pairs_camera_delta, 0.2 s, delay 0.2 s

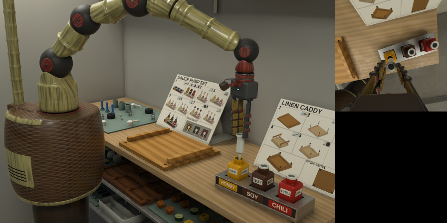R 257 66 1356, -1 96 28, 45 25 -86, 33. Base. Camera 664, 0 -96 -28

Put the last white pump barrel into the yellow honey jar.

position x=+0 y=+14 z=+6 rotation rx=-0.1 ry=+0.0 rz=-0.2 grip=-6 | base forward=+0 left=+0 turn_left=+0.0
